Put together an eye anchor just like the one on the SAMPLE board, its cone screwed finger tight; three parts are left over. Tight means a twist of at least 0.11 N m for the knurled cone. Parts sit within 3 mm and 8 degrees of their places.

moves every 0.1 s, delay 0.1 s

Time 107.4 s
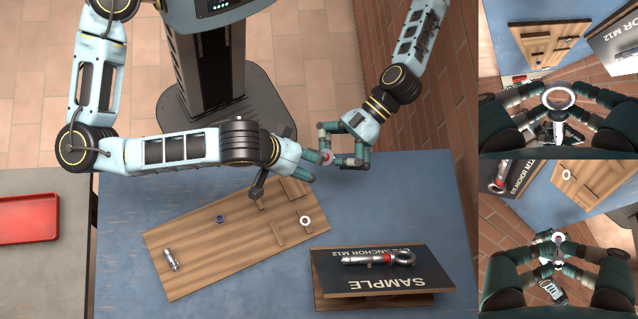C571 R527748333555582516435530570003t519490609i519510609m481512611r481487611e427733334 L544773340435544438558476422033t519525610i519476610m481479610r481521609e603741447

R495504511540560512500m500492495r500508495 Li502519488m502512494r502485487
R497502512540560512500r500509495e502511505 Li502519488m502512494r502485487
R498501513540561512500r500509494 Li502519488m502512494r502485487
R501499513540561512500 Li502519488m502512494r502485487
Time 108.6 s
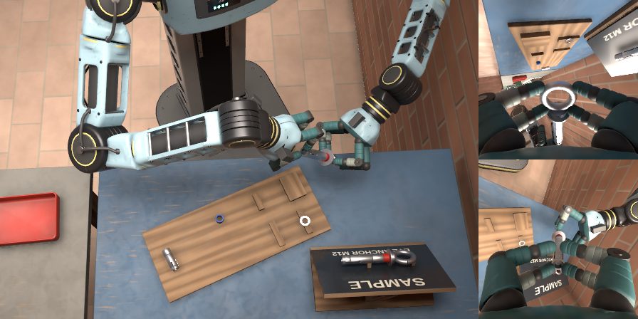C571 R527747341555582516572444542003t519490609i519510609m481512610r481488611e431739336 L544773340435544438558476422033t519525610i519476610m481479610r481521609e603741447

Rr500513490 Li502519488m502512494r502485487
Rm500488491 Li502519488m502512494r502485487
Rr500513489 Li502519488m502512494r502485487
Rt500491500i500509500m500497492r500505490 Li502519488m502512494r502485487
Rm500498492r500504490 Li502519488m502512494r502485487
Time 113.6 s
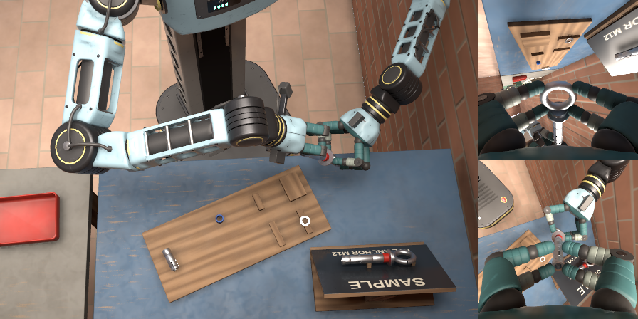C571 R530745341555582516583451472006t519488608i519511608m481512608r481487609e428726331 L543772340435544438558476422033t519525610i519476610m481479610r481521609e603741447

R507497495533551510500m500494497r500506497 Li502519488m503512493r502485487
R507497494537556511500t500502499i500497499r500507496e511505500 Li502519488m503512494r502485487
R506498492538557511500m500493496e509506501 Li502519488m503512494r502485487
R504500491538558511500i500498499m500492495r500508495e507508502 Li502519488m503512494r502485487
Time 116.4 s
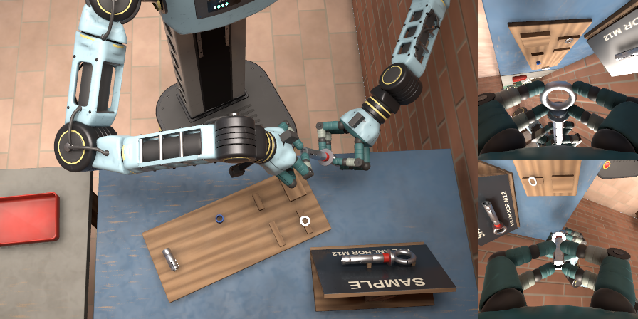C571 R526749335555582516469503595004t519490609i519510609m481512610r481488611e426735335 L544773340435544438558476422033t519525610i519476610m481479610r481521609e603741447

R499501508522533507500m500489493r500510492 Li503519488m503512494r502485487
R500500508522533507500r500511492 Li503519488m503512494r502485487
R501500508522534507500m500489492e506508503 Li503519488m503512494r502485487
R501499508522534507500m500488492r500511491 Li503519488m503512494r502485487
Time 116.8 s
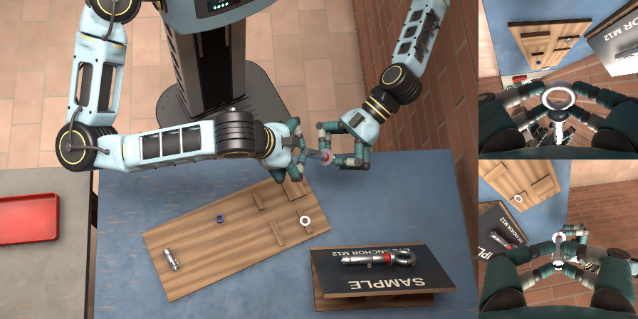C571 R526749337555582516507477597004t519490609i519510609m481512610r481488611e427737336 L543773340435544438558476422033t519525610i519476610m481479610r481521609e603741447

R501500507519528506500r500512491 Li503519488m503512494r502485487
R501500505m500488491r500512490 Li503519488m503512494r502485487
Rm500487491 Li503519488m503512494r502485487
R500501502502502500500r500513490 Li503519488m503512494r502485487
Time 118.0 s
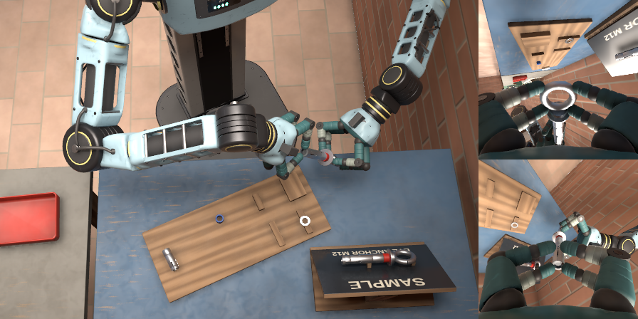C571 R526748340555582516548454575004t519490609i519510609m481512610r481488610e429739337 L543773340435544439558476422033t519525610i519476610m481479610r481521609e603741447

R501501503505507502500m500484488r500516486 Li503518488m503512494r502485487
R500501502 Li503518489m503512494r502485487
Li503518489m503512494r502485487
Rm500484487r500517485 Li503518489m503512494r502485487
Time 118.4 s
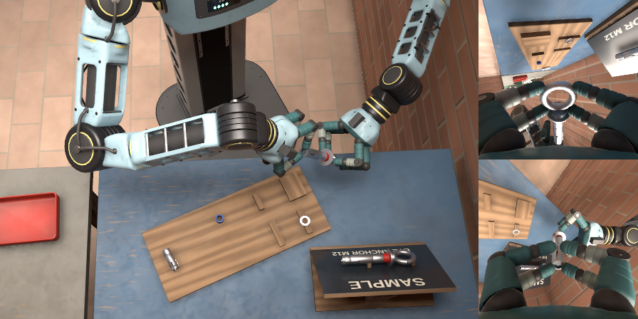C571 R526748340555582516555451567004t519490609i519510609m481512610r481488610e429739337 L543773340434544439557476422033t519525610i519476610m481479610r481521609e603741447

Rm500483487 Li503518489m503512494r502485487
Rt500488500i500512500m500495490r500506488 Li503518489m503512495r502485487
Rt500485502i500516502m500501493r500500491 Li503518489m503512495r502485487
Rt500486501m500503493r500498491 Li503518489m503512495r502485487
Ri500509501m500505497r500496495 Li503518489m503512494r502485487
R494495498499500500500t500497500m500510504r500490504 Li503518489m503512493r502485487
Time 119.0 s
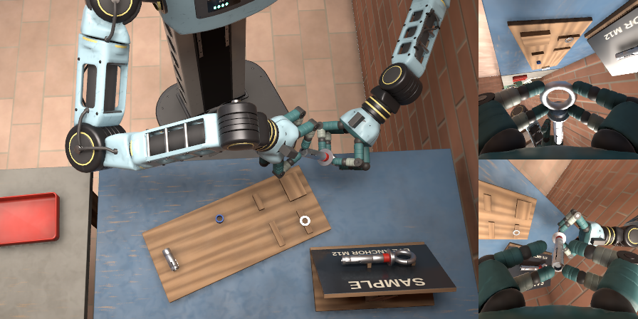C571 R527748340554582516555451567032t519476610i519524611m481513604r481487603e430739337 L543772340435544438558476422033t519525610i519476610m481479610r481521609e603741447

R483487493498501501500m500511507r500489507 Li503518489m503512493r502485487
R470484484495502503500m500510506r500491507 Li503518489m503512493r502485487
R458488474492504505500r500494505 Li503518489m503512494r502485487
R451496466489506507500 L496502500503501497500i503518489m503512494r502485487
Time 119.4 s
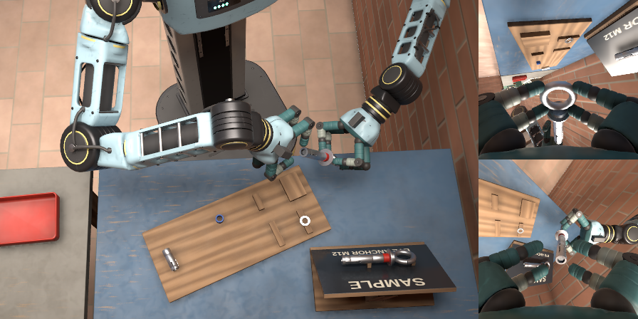C571 R521744337553584512557454568036t519474610i519526611m481524610r481476609e424736336 L543772340435544438558476422033t519525610i519476610m481479610r481521609e603741447

R448503462487507509500r500498501 L491505498509501491500i503518489m503512494r502485487
R448508460486508510500 L485509496516502484500i503518489m503512493r502485487
R448512460486507510500 L481512494521502478500i503518489m503512493r502485487
R449513460486507510500 L479515493523502475500i503518489m503512493r502485487
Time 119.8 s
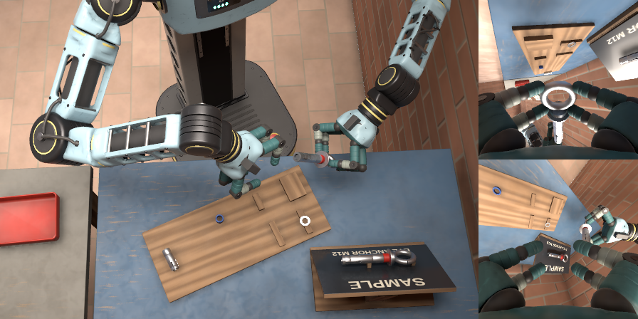C571 R504745324546589496566469568036t519474610i519526611m481526610r481474611e410731339 L540775340439557445554479418033t519525610i519476610m481479610r481521609e603740438

R450515460486507510500 L479516493524502473500i503518489m503512493r502485487
R454514463486507510500 L479517493525502473500i503518489m503512493r502485487
R459513467487507509500 L478518493525503473500i503518489m503511494r502485487
R466511473489506507500 L479518493524503475500i503518489m503511494r502485487
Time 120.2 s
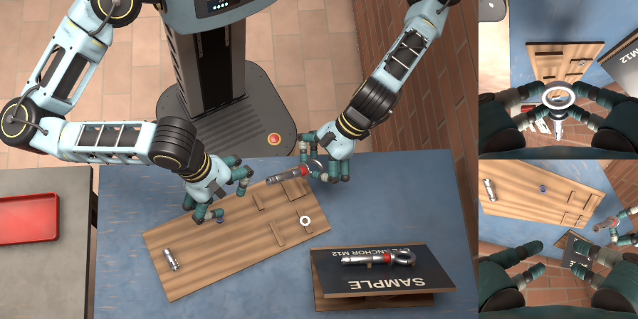C571 R488750310535591479574487566036t519474610i519526611m481526610r481474611e399726344 L534781337460585466547487413033t519525609i519476610m481480610r481520608e596739417

R474509479492505505500 L480518494521503477500t500488494i503515491m503510493r500493496
R483507487494503504500 L484519496518502481500t500489494i500509496m500511491r500491497
R491504494 L488518497513502485500t500498503i500498508m500501505r500502508
L493513499508501491500t500498503i500498508m500500506r500502508
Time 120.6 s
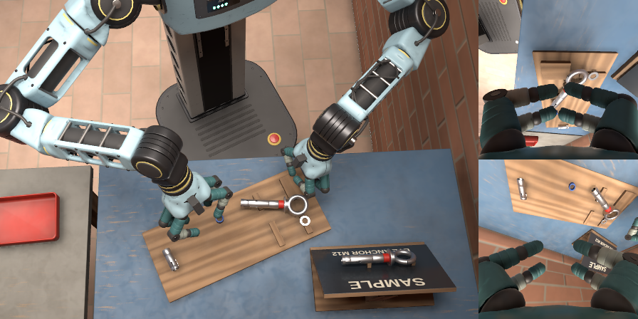C571 R479753303528591469577497563036t519474610i519526611m481526610r481474611e395723346 L529788335482598489542497409001t519511606i519494601m481493602r481506601e584736401

Lt500499504i500499508m500500507r500501508
Lt500496501i500502503m500503502r500498503
Lt500495500i500504501m500504501r500496501
Lt500499500i500499500m500499500r500501500
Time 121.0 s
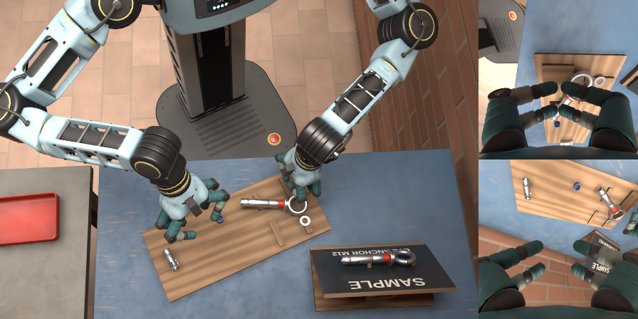C571 R479753302528591468578499563036t519474610i519526611m481526610r481474611e395723346 L528790335488599494542500409000t519509609i519493609m481493609r481507609e582736398

L500493501t500513500i500485500m500485500r500515500
L500483502t500522506i500477508m500477507r500523507
L501471505496499500500t500524508i500474508m500474508r500526508
L501463510490499499500t500517507i500481507
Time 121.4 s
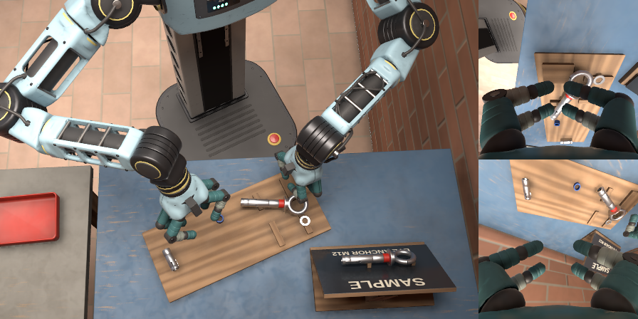C571 R479753302528591468578498563036t519474610i519526611m481526610r481474611e395723346 L528787335488599494542499409027t519523612i519479613m481479613r481521613e583734398

L502463512484498498500i500489503
L502467512480498497500
L501475511481497497500
L500482509483498498500
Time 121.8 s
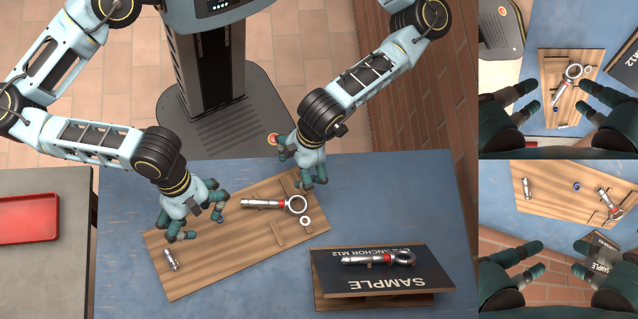C571 R479753302528591468578498563036t519474610i519526611m481526610r481474611e395723346 L528775338491597475544482412053t519535617i519465617m481465618r481535617e590732403

L500488508486498499500
L500492506489499499500
L500495505493499499500
hold
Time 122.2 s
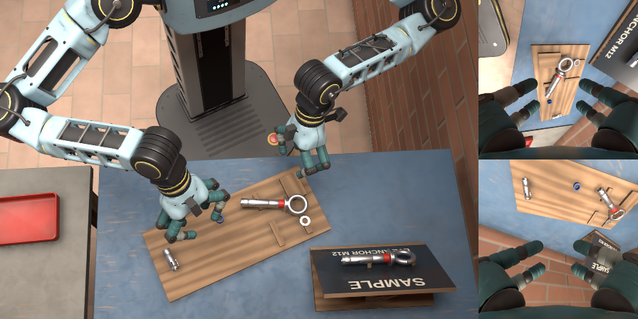C571 R479753302528591468578498563036t519474610i519526611m481526610r481474611e395723346 L528771340493591460545467417053t519535617i519465618m481465618r481535617e593732407

hold
hold
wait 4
L500500501499500500500
hold
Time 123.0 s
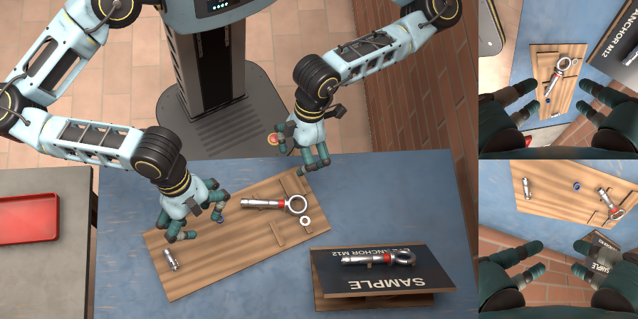C571 R479753302528591468578498563036t519474610i519526611m481526610r481474611e395723346 L528770340493591459545466418053t519535617i519465618m481465618r481535617e593732407

hold
hold
hold
hold
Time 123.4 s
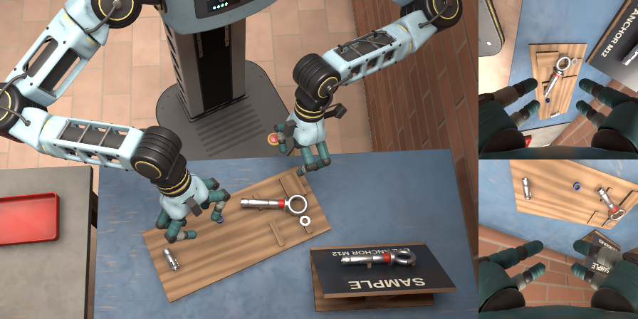C571 R479753302528591468578498563036t519474610i519526611m481526610r481474611e395723346 L528770340493591458545465418053t519535617i519465618m481465618r481535617e593732407

hold
hold
hold
hold
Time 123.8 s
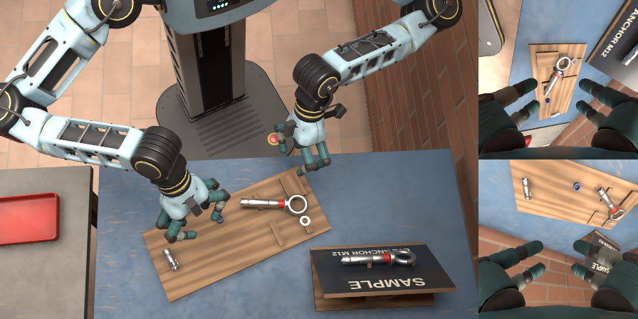C571 R479753302528591468578498563036t519474610i519526611m481526610r481474611e395723346 L528770340493591458545465418053t519535617i519465618m481465618r481535617e593732407

done
